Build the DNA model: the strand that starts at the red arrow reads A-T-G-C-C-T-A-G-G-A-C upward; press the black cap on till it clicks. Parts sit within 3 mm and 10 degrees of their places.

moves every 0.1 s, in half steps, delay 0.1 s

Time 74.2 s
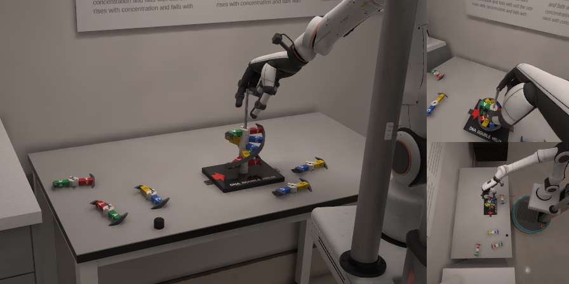C522 R524639657461591483459500591041t522523676i522609678m508562604r486557592l469555583e603538554

R463440476500518500500m500500501
R449458467500516500500r500500501
R443476462498516499500
R440490463498516499500
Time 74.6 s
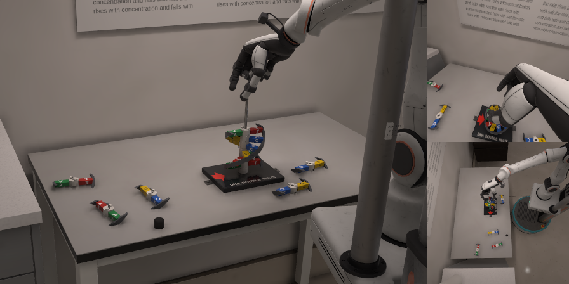C522 R515630652460591487469500595040t522524676i522609678m508562605r486557594l470555584e604536546

R442498464499514502500
R441506461499512502500
R443512462500512500500
R444518463500512500500
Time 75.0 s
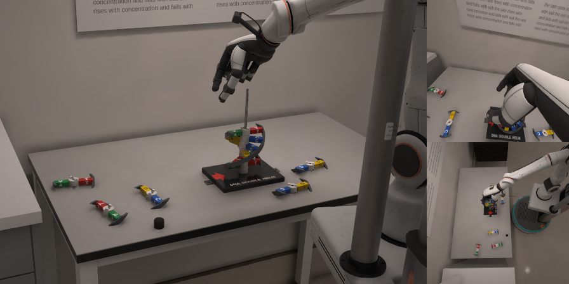C522 R502631644459591491479500598040t522524676i522609678m508562605r486557594l470555584e603536545

R445524461499512502500
R446528460499514502500
R444532459499514502500
R439536456500514500500
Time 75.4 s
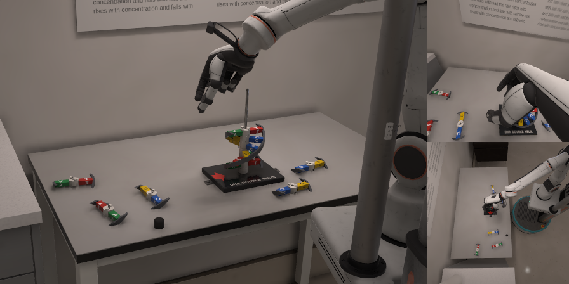C522 R489636636458591496489500599040t522524676i522609678m508562605r486557594l470555584e597537547

R436542453500516500500
R431550448499518502500
R430556446499518502500
R429558443500518500500
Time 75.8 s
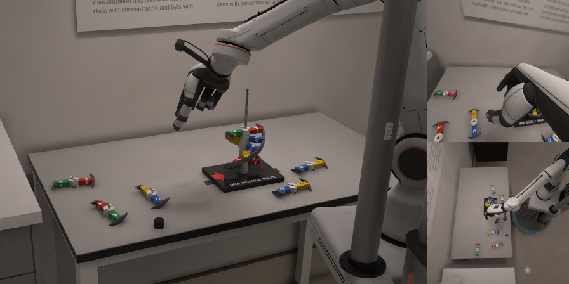C522 R472648623458591501503500600040t522524676i522609678m508562605r486557594l470555584e584540550

R431560444500518500500
R432564442499520502500
R433562445499520502500
R432564442500520500500
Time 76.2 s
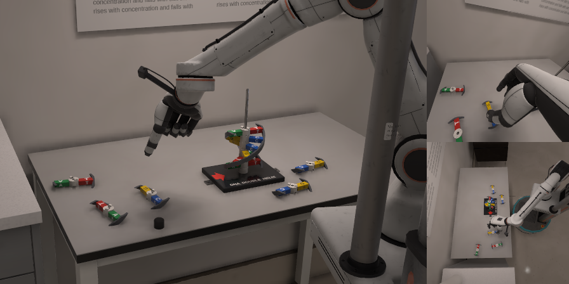C522 R459660613458591507516500599040t522524676i522609678m508562605r486557594l470555584e566548550

R434566443500520500500
R436568444497520501500
R440564448497520501500
R448560456500516500500
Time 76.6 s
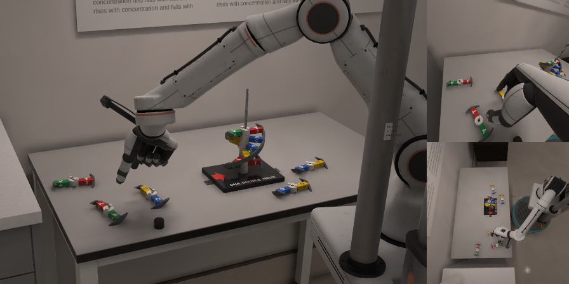C522 R444675601460591513532500595040t522524676i522609678m508562605r486557594l470555584e547562547

R462548467500512500500
R479534479499506502500
R489520490499502502500
R497508497
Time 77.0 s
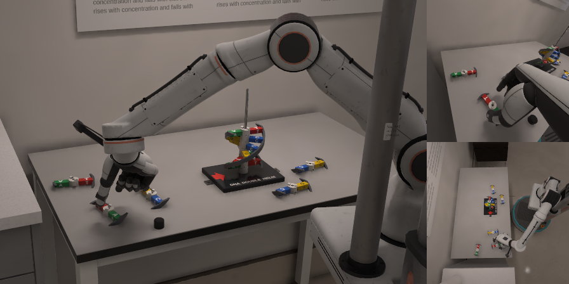C522 R437685594462591517540499592040t522524676i522609678m508562605r486557594l470555584e539572544

R501500498499500502500
hold
hold
hold
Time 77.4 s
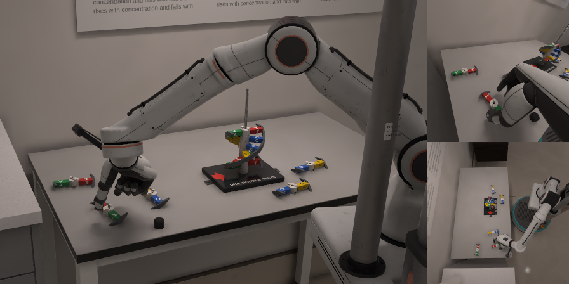C522 R437686594461591517540500592040t522524676i522609678m508562605r486557594l470555584e538572544

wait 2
R501498503
hold
R502498501
hold
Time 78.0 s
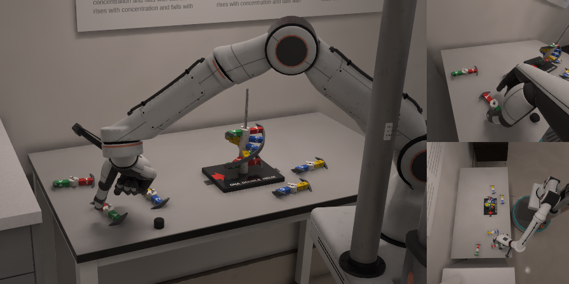C522 R437686594461591517540500592040t522524676i522609678m508562605r486557594l470555584e538572544

hold
R502508501t500506500i500495500
R502518501t500511500i500489500
R499528502t500512500i500488500
R500532500t500511500i500488500
R502528501t500510500i500488500
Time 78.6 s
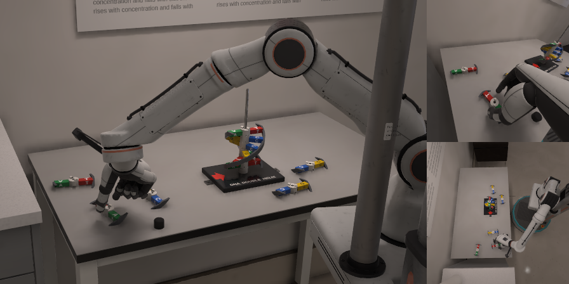C522 R436691595461591517540500592024t522535677i522599678m509562605r486557594l470555584e536575545

R503518499t499510500i500488500
R503506499t500510500i500492500
R503500499t500503500i500494500
Rt500501499i500495498r500500499
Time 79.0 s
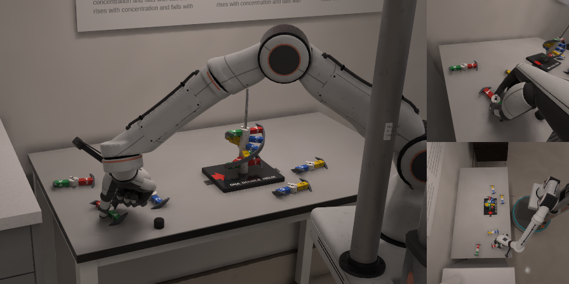C522 R436694595461591517540500592009t521544677i522588679m509562605r486557594l470555584e535576545

R502500501t501507497i502489496m500500497r500500496l501501497
Rt502514495i503485494m500500495l501501496
Rt501516495r500500496
R502494501t502516496i502486496m500500495r500500496l501501496
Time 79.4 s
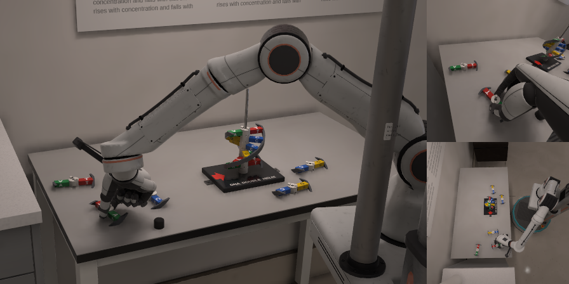C522 R436694595461591517540500592009t521544676i523585677m509562601r486557590l470556581e535576545

R504480502m500500496r500500496
R506464505500496500500m500500496r500501496l501501497
R514442513500490500500i502485495m500500496r500501496l500501497
R522426524500482500500m500500496r500501496l500501497
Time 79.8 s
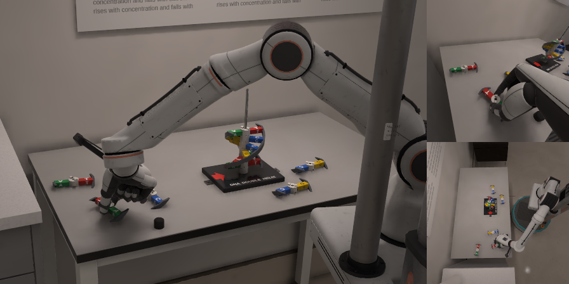C522 R438687596461591516537500593008t521544676i523586678m509563596r486558585l470557576e539571546

R532414537500476500500m500500496r499501496l500501497
R539406544500470500500m500500496r499501497l500501497
R545404550500466500500m500501496r499501497
R550406550500464500500
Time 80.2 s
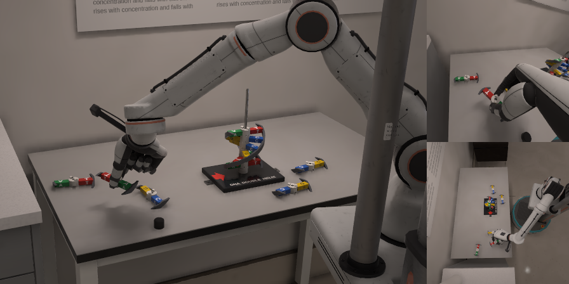C522 R444670603459591508519500598008t521544676i523586678m509563591r486559581l469559573e556554550

R551410552500464500500m500501498r500502499l500501499
R553412553502462501500
R550426545500466500500
R548434540499470502500
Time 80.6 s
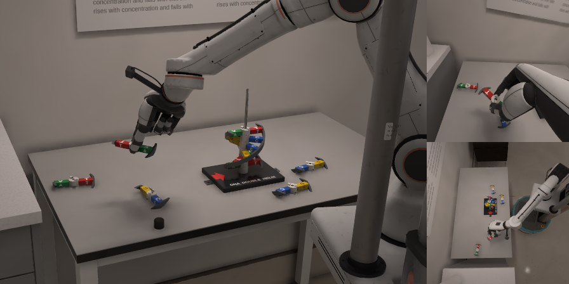C522 R456650615459591495488500599009t521544676i523586678m509564589r486560580l469560572e575544552

R542442537499474502500
R538452531500478500500
R532460526500480500500
R531464523500482500500
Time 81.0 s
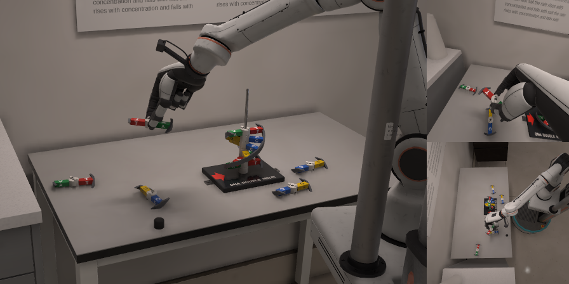C522 R463641621459591488472500596009t521544676i523586678m509564589r486560580l469560572e586540552

R531464523502482501500
R533464524502480501500
R534468522500480500500
R534468522500482500500
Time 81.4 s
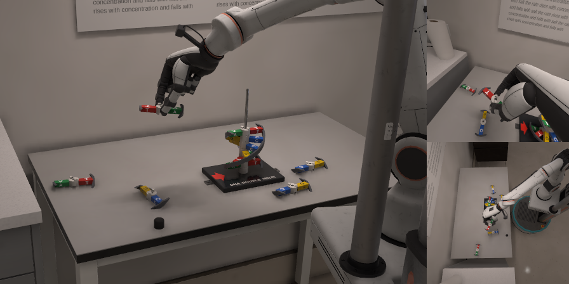C522 R470633627461591483459500591009t521544676i523586678m509564589r486560580l469560572e591539552

R533466524500480500500
R540464527500476500500
R546464530500474500500
R550462534500472500500
